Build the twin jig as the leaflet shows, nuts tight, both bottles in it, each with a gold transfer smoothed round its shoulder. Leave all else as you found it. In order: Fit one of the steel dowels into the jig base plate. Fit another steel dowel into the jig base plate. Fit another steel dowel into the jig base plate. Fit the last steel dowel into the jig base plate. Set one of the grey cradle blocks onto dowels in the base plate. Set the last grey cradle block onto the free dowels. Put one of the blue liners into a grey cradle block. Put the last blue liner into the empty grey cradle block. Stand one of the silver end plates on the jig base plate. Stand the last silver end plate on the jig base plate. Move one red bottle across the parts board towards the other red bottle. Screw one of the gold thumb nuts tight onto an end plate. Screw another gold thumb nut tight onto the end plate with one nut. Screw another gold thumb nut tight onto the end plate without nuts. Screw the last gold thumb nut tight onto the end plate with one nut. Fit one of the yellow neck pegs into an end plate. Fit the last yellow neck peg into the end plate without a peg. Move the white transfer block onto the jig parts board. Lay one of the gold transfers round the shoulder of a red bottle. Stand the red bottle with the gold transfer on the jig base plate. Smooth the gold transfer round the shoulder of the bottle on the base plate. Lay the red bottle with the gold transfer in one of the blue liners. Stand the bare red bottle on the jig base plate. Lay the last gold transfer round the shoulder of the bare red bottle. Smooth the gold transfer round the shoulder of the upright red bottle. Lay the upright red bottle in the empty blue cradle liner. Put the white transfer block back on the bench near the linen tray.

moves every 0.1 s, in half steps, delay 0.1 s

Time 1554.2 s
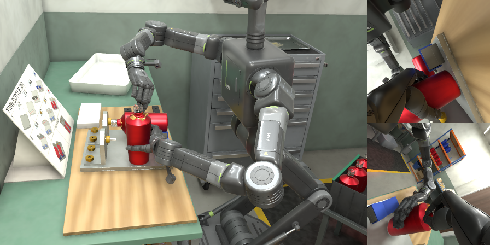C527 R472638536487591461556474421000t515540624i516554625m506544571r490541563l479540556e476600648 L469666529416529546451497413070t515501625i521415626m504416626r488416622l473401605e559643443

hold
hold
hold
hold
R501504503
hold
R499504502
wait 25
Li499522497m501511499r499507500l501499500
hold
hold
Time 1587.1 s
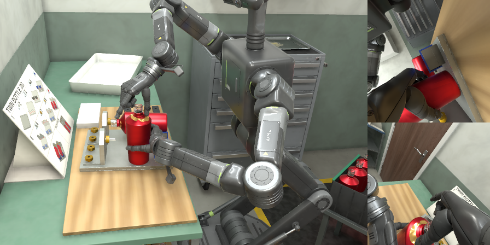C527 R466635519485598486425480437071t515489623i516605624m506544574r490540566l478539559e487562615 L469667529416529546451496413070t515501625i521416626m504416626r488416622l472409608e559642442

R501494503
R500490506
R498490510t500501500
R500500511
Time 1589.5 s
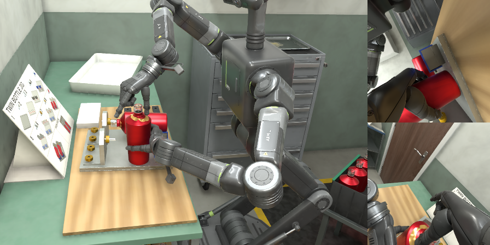C527 R466632516485598486425480437071t515488623i516605624m506544574r490540566l478539559e488561613 L469666529416529546451496413070t515501625i521416626m504416626r488416622l473410608e559642442

R498498489
R496498492
hold
hold
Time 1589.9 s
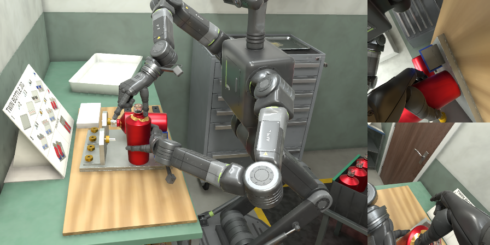C527 R465633514485598486425480437072t515488623i516605624m506544574r490540566l478539559e488562611 L469666529416529546451496413070t515501625i521416626m504416626r488416622l473410608e559642442

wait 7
R505500510
R506502517
R507502522
R504500523
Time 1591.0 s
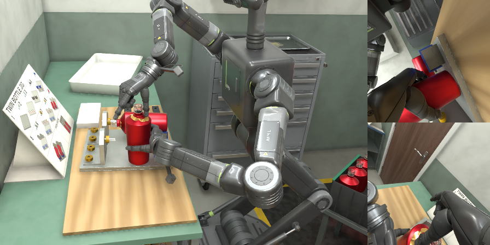C527 R466633516485598486425479437072t515488623i516605624m506544574r490540566l478539559e488562613 L469666529416529546451497413070t515501625i521416626m504416626r488416622l473410608e559642442

R501496522
R498496518
R498504512
R500512506
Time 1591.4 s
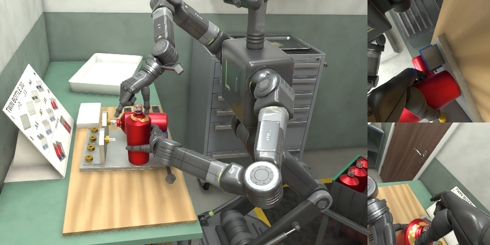C527 R465633520485598486425479437072t515488623i516605624m506544574r490540566l478539559e487562616 L469666529416529546451496413070t515501625i521416626m504416626r488416622l473410608e559642442

R501510503
hold
R501496503
R501488503
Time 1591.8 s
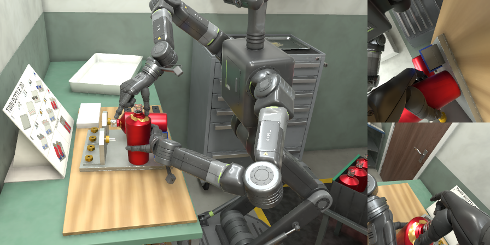C527 R465635520485598486425480437073t516487623i516605624m506544574r490540566l478539559e487562616 L469667529416529546451497413070t515501625i521416626m504416626r488416622l473410608e559642443

R499486508 Lt500460497r500507500l499501500
R498490512e505492508
R498502510e501498503
R501512504e497504497
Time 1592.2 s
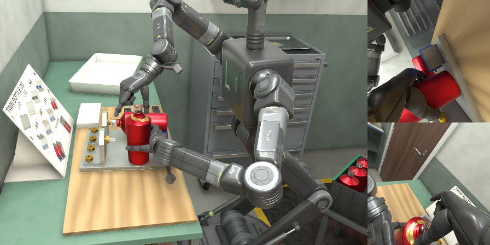C527 R465633521485598486425480437072t515488623i516605624m506544574r490540566l478539559e488561618 L469667529416529546451496413070t515501625i521416626m504416626r487416622l472410608e559642442

Ll500502501
hold
R501496503
R501490503 Ll499500500
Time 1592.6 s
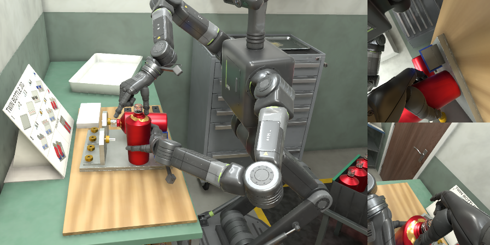C527 R465635521485598486425480437073t515487622i516605624m506544574r490540566l478539559e487562617 L469666529416529546451496413070t515501625i521416626m504416626r487416622l472411608e559642442

R498488506 L501498503
R497490509
R498502510
R502512507
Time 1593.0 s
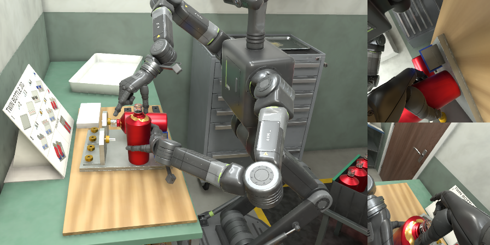C527 R464633522485598486425480437072t515488623i516605624m506544574r490540566l478539559e487562619 L469666529416529546451496413070t515501625i521416626m504416626r487416622l471410608e559642442

R501510503
Lt499460497l501501500
hold
hold
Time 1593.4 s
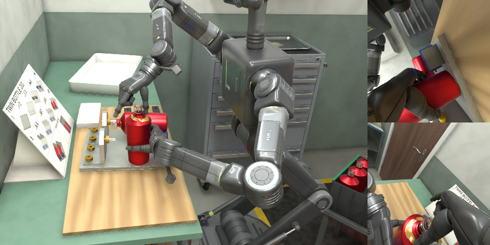C527 R464635522485598486425480437073t515486622i516605624m506544574r490540566l478539559e487562618 L469667529416529546451496413070t515501625i521416626m504416626r487416622l472410608e559642443

Rt500502501
hold
Rt500503501
R501502503
Rt500503501
hold
R501498503t500504501
R499492502
R498488506
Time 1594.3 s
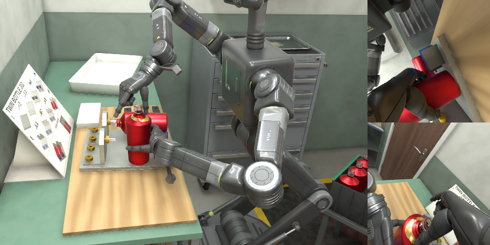C527 R464634522485598487425480437071t515488623i516605624m506544574r490540566l478539559e487562618 L469667529416529546451497413070t515501625i521416626m504416626r487416622l472411608e559642443

R495486509
R497494509t500499500
R500508506t500498500
R501514503t500498500
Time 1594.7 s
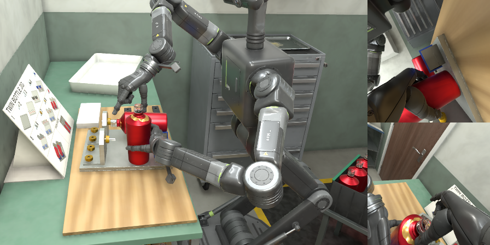C527 R463634523485598486425479437071t515489623i516605624m506544574r490540566l478539559e487562620 L469667529416529546451496413070t515501625i521416626m504416626r487416622l472411608e559642442

R501508503
R501500503
R501488503e506490500
R499484504e508488503
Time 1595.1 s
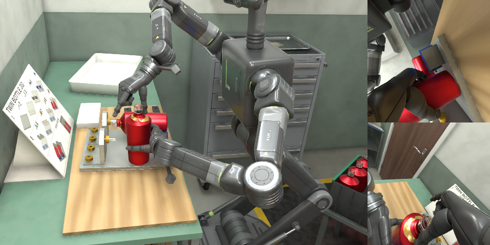C527 R464634523485598486425480437073t515487623i516605624m506544574r490540566l478539559e487562620 L469666529416529546451496413070t515501625i521416626m504416626r487416622l472411608e559642443

R495486507
R493498508
R495510507t500501501
R501516504
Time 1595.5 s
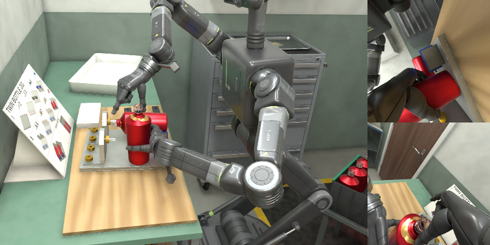C527 R462634524485598486425479437072t515488623i516605624m506544574r490540566l478539559e487562621 L469666529416529546451496413070t515501625i521416626m504416626r487416622l472411608e559642443

hold
R502498501
R500490500t501503501
R497484503
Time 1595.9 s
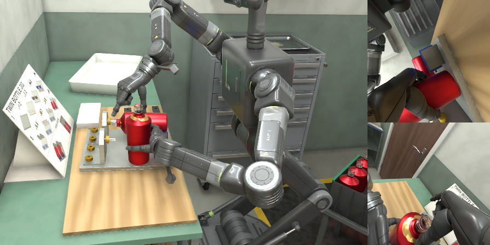C527 R462635524485598487425480437072t515488623i516605624m506544574r490540566l478539559e487562620 L469667529416529546451496413070t515501625i521416626m504416626r487416622l472411608e559642443

R493486508
R495498509t500499500
R498512506
R501514503
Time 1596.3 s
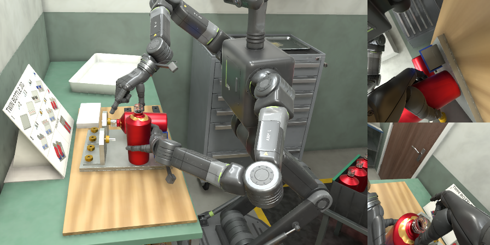C527 R461634525485598486425480437072t515488623i516605624m506544574r490540566l478539559e486563622 L469667529416529546451496413070t515501625i521416626m504416626r487416622l472411608e559642443

hold
R502498501
R501490503e507492498
R501486503
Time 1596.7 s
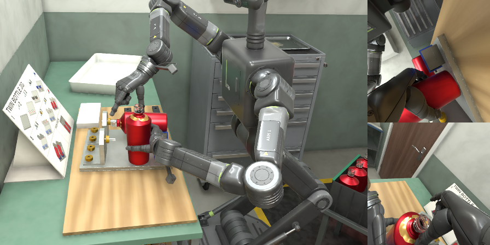C527 R461635525485598486425480437073t515487623i516605624m506544574r490540566l478539559e486563621 L469667529416529546451497413070t515501625i521416626m504416626r487416622l472411608e559642442

hold
hold
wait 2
R503488503
R504478506
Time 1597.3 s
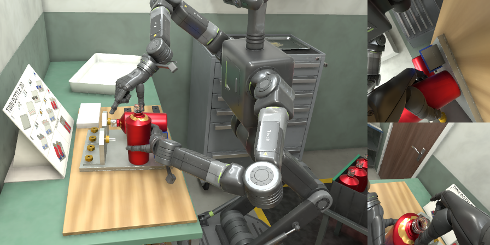C527 R461634525485598486425480437072t515487623i516605624m506544574r490540566l478539559e487562622 L469667529416529546451496413070t515501625i521416626m504416626r487416622l472411608e559643442

R504464506
R502454505
R501446504e517476511
R497446503e516478508
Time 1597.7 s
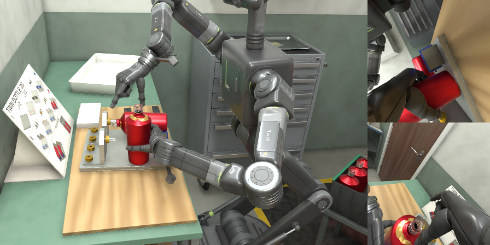C527 R461626526485598486425480437072t515487623i516605624m506544574r490540566l478539559e490558624 L469667529416529546451496413070t515501625i521416626m504416626r487416622l472411608e559642442

R481460495e507492498
R462478486e494508487
R454492481e488516481
R452496480e487518478
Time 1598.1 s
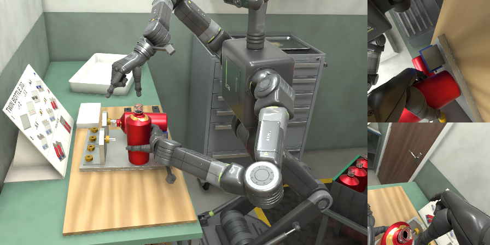C527 R456619523485598486425480437072t515487623i516605624m506544574r490540566l478539559e490558622 L469667529416529546451496413070t515501625i521416626m504416626r487416622l472411608e559642442

R455498484e487518478 Lt498460497l500501501
R464496487
R481496493
Lr501507499l500499500
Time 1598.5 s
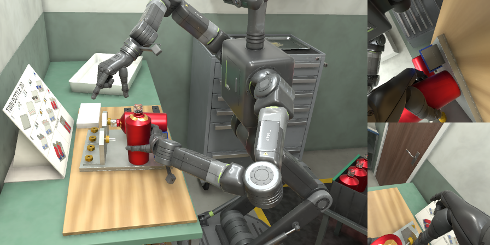C527 R447619520485598486425480437072t515487623i516605624m506544574r490540566l478539559e487561619 L469667529416529546451496413070t515501625i521416626m504416626r487416622l472410608e559642442

R501498503
hold
hold
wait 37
Lr500507500l501501500
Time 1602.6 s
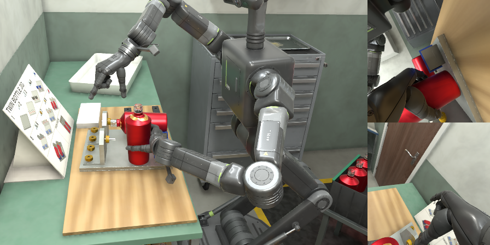C527 R447619519485598486425480437072t515487623i516605624m506544574r490540566l478539559e487561619 L469667529416529546451497413070t515501625i521416626m504416626r487416622l473408607e559642443

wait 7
R519498494
R539498486
R550498480
R552498479
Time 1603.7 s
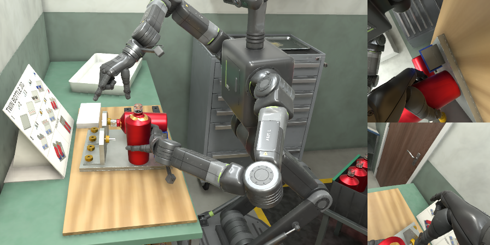C527 R453619517485598486425480437072t515487623i516605624m506544574r490540566l478539559e489560616 L469667529416529546451497413070t515501625i521416626m504416626r487416622l473408607e559642443

R554500479e518482475
R549502482e518484475
R537512486e509494480
R522524493e502504484
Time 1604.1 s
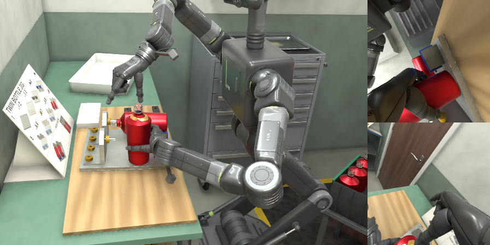C527 R463620512485598486425479437072t515487623i516605624m506544574r490540566l478539559e492557612 L469667529416529546451497413070t515501625i521416626m504416626r487416622l473408607e559642442

R510532502e496508488
R502532505e492510493
R501528504e492510493
R501524504e494510494
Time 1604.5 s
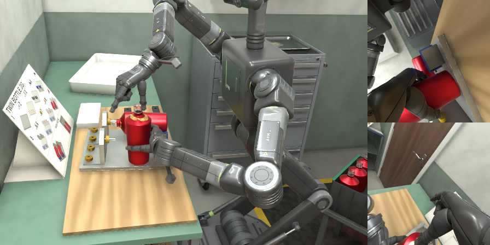C527 R464627512485598486425479437072t515487623i516605624m506544574r490540566l478539559e491559610 L469667529416529546451497413070t515501625i521416626m504416626r487416622l473408607e559642443

R501518504e496508494 Lt500460497m501512499l499501500
R501516503
R501514503
R501514503 Ll500502501
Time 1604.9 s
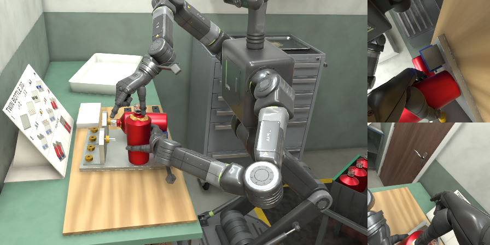C527 R464631512485598486425480437072t515487623i516605624m506544574r490540566l478539559e490561609 L469667529416529546451497413070t515501625i521415626m504416627r487416622l472409607e559642443

R501508503
hold
Ll500501500
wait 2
R501504503
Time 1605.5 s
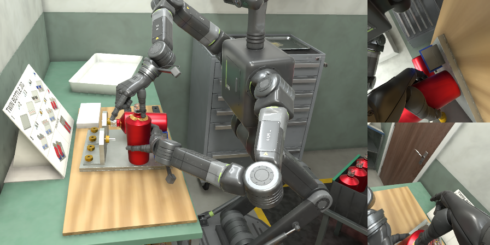C527 R463633512485598486425480437072t515487623i516605624m506544574r490540566l478539559e489561609 L469667529416529546451496413070t515501625i521416626m505416627r487416622l472410608e559642443

R501512503
R501512503
R501506503
R496502501
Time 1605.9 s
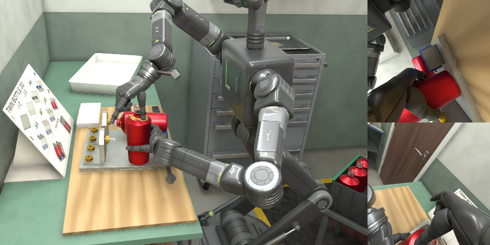C527 R463635512485598486425480437072t516487623i516605624m506544574r490541566l478539559e488562608 L469667529416529546451497413070t515501625i521415626m505416627r487416622l472410608e559642443

R490500498
R488500498
R486500497t499504501
R485500499t498504501
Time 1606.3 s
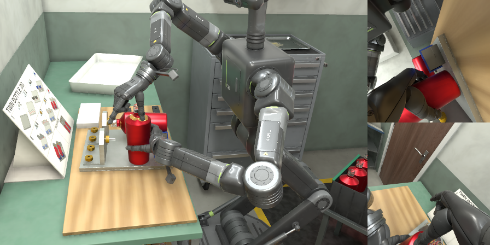C527 R461635511485598487425480437075t517485622i516605624m506544574r490540566l478539559e488564608 L469666529416529546451497413070t515501625i521415626m505416627r487416622l472410608e559642443

R485500499t497505501
R485498501t496505502e499502497
R484498503t496507502 Li500521497m500511497r501506499l500508502
R483500506
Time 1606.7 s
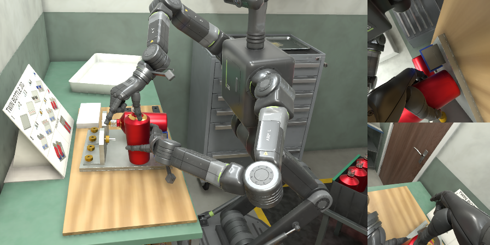C527 R459635510486598487425480437076t517483621i516605624m506544574r490540566l478539559e488564607 L469666529416529546451497413070t515501625i521415626m504416627r487416623l472412608e559642443

R481502506t495510503 Lm500512498r501507499l500504501
R480500508t494511503
R481502510t493512503e489514513
R483502513t492511503e484520515
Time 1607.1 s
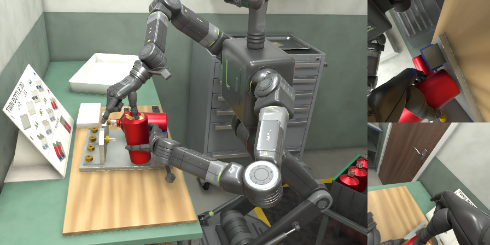C527 R456635511486598487425481437076t518484620i516605624m506544574r490540566l478539559e486565608 L468666529416530546451497413070t516501625i520416625m504416626r487416622l472414609e558642443

R483502513t491509502e483522517
R482504515t490505501e488514515
R484504515t489502500
R486504516t488500499
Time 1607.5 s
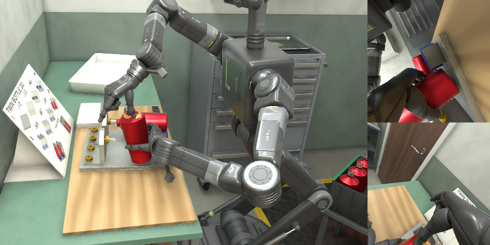C527 R454634513486598487424481437075t519484620i516605624m506544574r490540566l478539559e484568611 L468666529416530546451497413069t514500625i520416625m504416627r487416622l472414609e558642443

R487504519
R489506519t487503500
R490506522t487503500 Lm501513497r500507499l502503501
R492508521t487503500
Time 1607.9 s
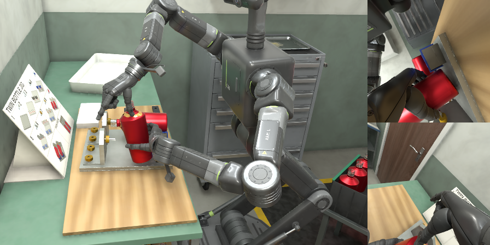C527 R452634515486598486424481437076t517484620i516605624m506544574r490541566l478539559e484568613 L469666530417530546451496413069t511500624i521416625m504415627r488414622l472412609e558642443

R494508523
R498508523 Lt506460497i499520498r500507499l501502501
R501506522
R503508520t495497498
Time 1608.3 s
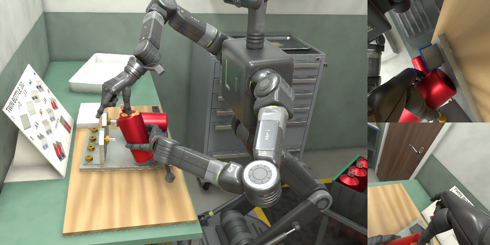C527 R452634519486598487425481437071t508488621i516605624m506544574r490540566l478539559e484567616 L469667529417530546451495413069t511499624i521416626m505414627r487412622l473411609e558642442

R505508521 Lt507461497l500501500
R507508522t498497498
R508508518t499496498 Lt509461497
R507506515t500495498
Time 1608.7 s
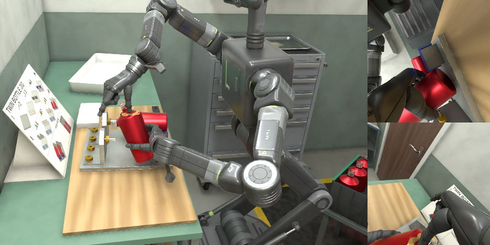C527 R453634521486598487425481437069t509491622i516605624m506544574r490540566l478539559e484567619 L469667530417530546450495413069t510499624i522416626m505414627r488411622l473410608e558642443

R504500512t501494498 Lt511461497m499515497r500508500l499503501
R503496510
R502492507e504492506 Lt512461497
R502492507
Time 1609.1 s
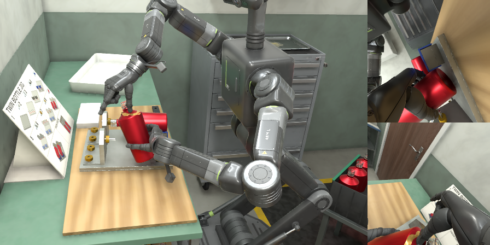C527 R453633523485598487425480437072t511488622i516605624m506544574r490540566l478539559e484566620 L469666529416530545451495413069t514499625i521416626m504415626r487413622l472412609e558641442

R502494505t500497498 Lt508460497m500513498r500507499l501503501
Rt504501502
Rt505503503
Li499521498r501508499l500499500
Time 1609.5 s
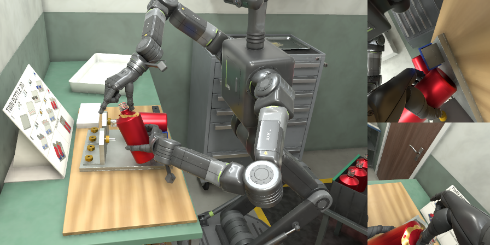C527 R453632523485598486425480437073t514487623i516605624m506544574r490540566l478539559e484565621 L469666528416530545451495413069t516499625i521416626m504415626r487414622l473414610e559642442

hold
R501496503
R501488504
R498476506
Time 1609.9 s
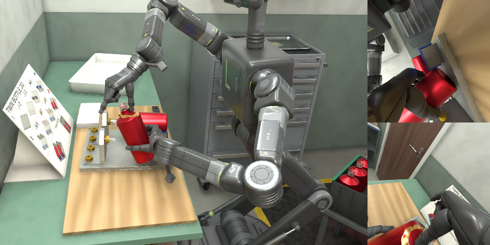C527 R453632523485598486425480437072t515488623i516605624m506544574r490540566l478539559e485565621 L469666528416529545451495413069t517500625i520416626m504416626r487414622l472412610e559642442

R498462506
R499450504 Lt504460497
R494446498
R488452493e511486493
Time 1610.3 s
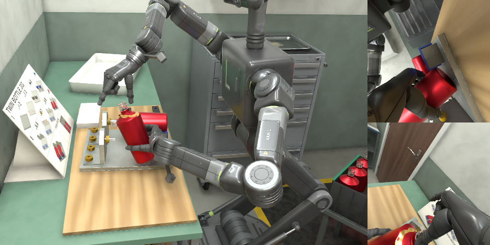C527 R452623523485598486425479437072t515488623i516605624m506544574r490540566l478539559e486562623 L469666528416530545451495413069t516500625i520416626m504416626r487414622l472412610e559642442

R478468485e504496482
R473486482e496508477
R482496485e495508483
hold
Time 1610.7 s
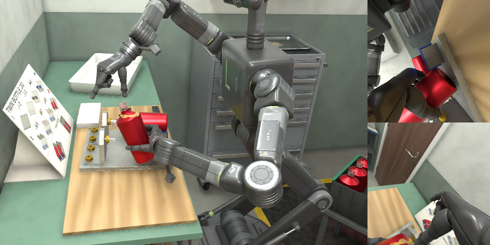C527 R447619519485598486425480437072t515488623i516605624m506544574r490540566l478539559e486563619 L469666528416530545451496413069t516500625i520416626m504415626r487414622l472412610e559642442

Lt503461497
hold
hold
R501498503
hold
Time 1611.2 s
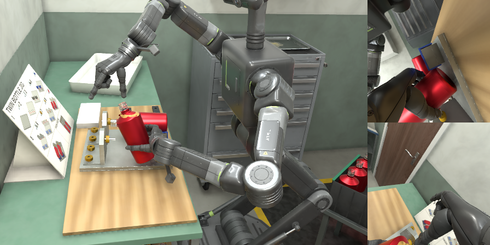C527 R447619519485598486425480437072t515488623i516605624m506544574r490541566l478539559e487563619 L469666529416530545451496413069t515500625i520416626m504415626r487414622l472412610e559642442

hold
hold
hold
hold
Lt502461497
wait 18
Lt501461497i500520498
hold
hold
Li500521498r502508500l500499500
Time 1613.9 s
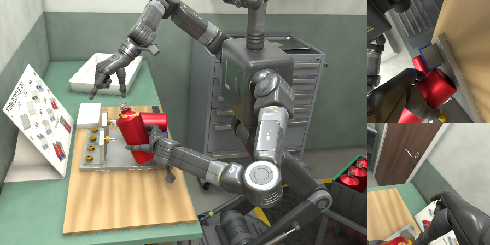C527 R447619519485598486425480437072t515488623i516605624m506544574r490540566l478539559e487563619 L469666529416530546451496413069t514499625i521416626m504415626r487414622l472412610e559642442

hold
hold
Lt503461497m500513497r501507499l500499500
hold
Li499520497l500501500
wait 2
Li500520498l500502500
R501498504
R491502514
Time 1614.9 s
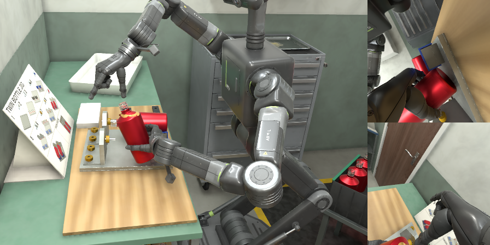C527 R447619519485598486425480437072t515488623i516605624m506544574r490540566l478539559e487563619 L469666529416530546451496413069t514499625i521416626m504415626r488414622l472413609e559642442

R478506524
R469508531
R466510535
R472514530
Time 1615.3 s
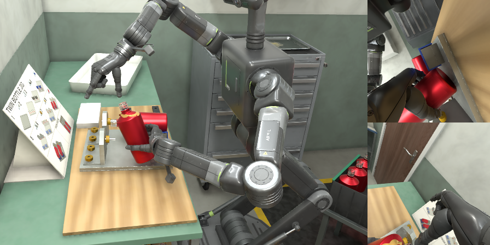C527 R441621525485598486425480437072t515488623i516605624m506544574r490541566l478539559e484565624 L469666529416530546451496413069t514499625i521416626m504415626r488414622l472413609e559642442

R481520523
R491524514
R498526506e496506499
R501526503e498504495
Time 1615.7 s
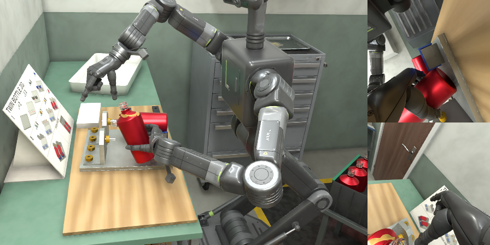C527 R438626528485598486425480437072t515488623i516605624m506544574r490541566l478539559e483568626 L469666529416530546451496413069t514499625i521416626m504415626r488414622l472413609e559642442

R504526501
R504522501
R506516500
R509508499
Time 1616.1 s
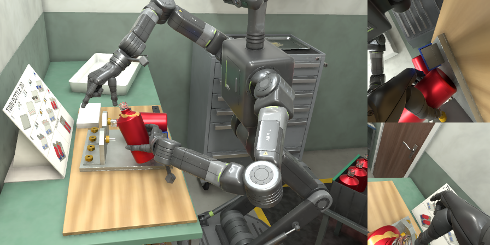C527 R438631527485598486425480437072t515488623i516605624m506544574r490541566l478539559e482569625 L469666529416530546451496413069t514499625i521416626m504415626r488414622l472413609e559642442

R511502498 Lt504461497i499521498r500508500
hold
hold
hold
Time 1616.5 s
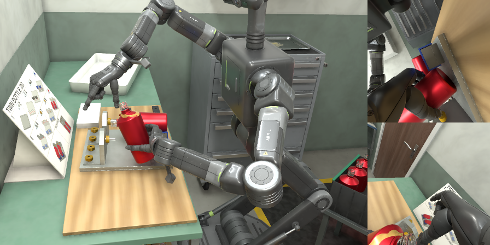C527 R440632527485598486425480437072t515488623i516605624m506544574r490541566l478539559e482569624 L469666529416530545451496413069t515499625i520416626m503415626r487414622l472413609e559642442

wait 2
L503498503t504462498i500520498l499501500
L503496503t503465498i500518498m501512498
L503496503t503467499i500517498r501507499
L503496503t502469499m501511498l500501500
Lt502470499i500516498
Lt501471500i499515499
Lm500510498l501501500
R506496502 Lt501471500
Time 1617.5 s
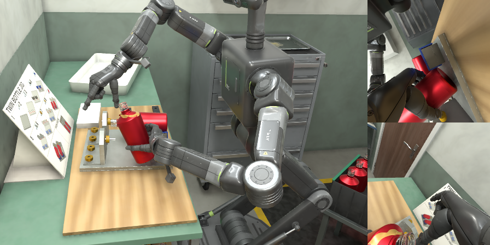C527 R440632527485598486425480437072t515488623i516605624m506544574r490540566l478539559e482569624 L469666529416530546451496413069t516500625i521416626m504416626r487414622l472414609e559642442

R508494501
R509494499
R511494498 Lt500472500l500501500
R511494498
